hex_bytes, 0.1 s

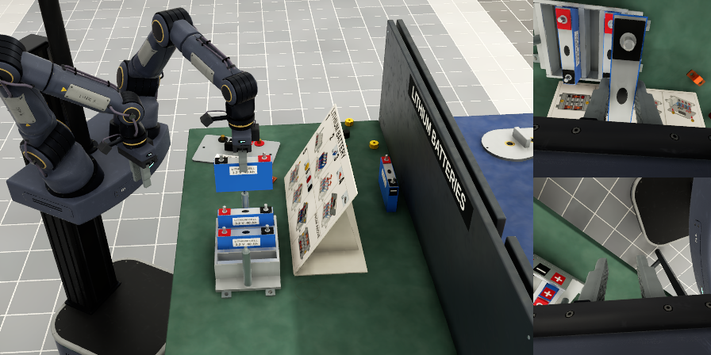R -368 1031 1388, 0 100 0, -72 0 70, 33. L -91 973 1371, -1 100 1, -5 -1 100, 27. Base. Camera 2071, -2 60 80, 100 3 0

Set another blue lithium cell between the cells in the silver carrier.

800800800800800800B2480B70886C800800800FF7800800800
